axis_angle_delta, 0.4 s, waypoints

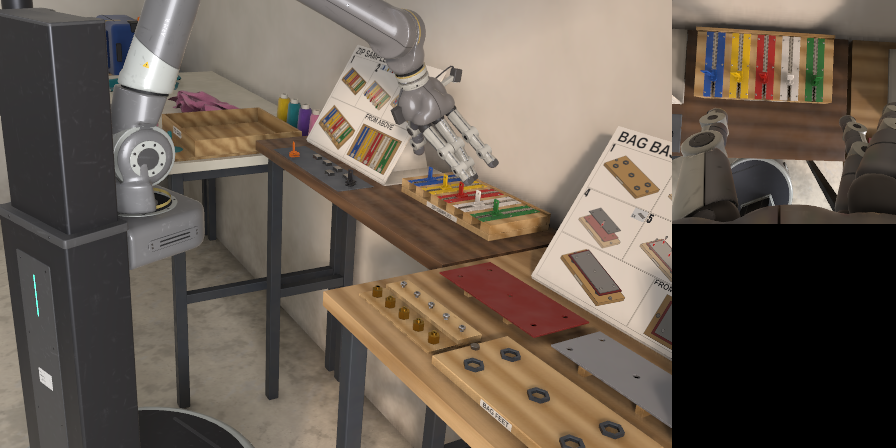R 509 -394 996, 44 -17 -88, -37 -93 0, 152, tips 0 -91 177, 30 124 157, 0 90 178, -30 125 157. Camera -727 -1152 1406, 72 59 -37, 65 -76 5

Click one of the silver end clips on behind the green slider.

position: 0.7 2.0 -0.3; gripper: 13.5; thumb: 0.0 1.1 -0.1; middle: 0.0 -1.2 0.0; ring: 0.0 0.0 0.0
